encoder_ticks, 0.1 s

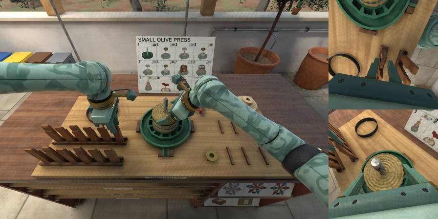R joints 51 25 -52 106 79 -86 23, 499 -11 135, 30 57 -77, 88 -47 0, 105. L joints 102 43 -107 113 117 -91 7, 430 179 138, -1 0 -100, -100 0 1, 26. Torso joints 357. Base. Head 0 48. Camera 138 0 552, 67 0 -74, 0 -100 0
2628,2334,1461,3259,2950,1072,2308,105,3208,2532,833,3331,3376,1009,2124,26,357,0,0,2048,2047,2593

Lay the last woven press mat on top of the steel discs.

2609,2327,1473,3255,2937,1073,2294,95,3202,2532,832,3330,3368,1013,2124,26,358,0,0,2048,2048,2593
